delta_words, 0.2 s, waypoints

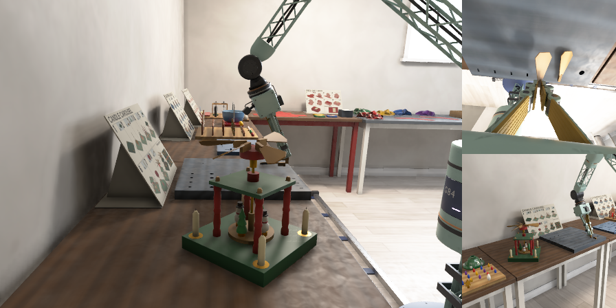R 211 275 1256, 42 90 5, -3 -4 100, 7. Camera 381, 1 22 97, 100 -3 0

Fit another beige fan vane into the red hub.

R left 14 up 27 near 40 tipnear 1 cw 4 close 7
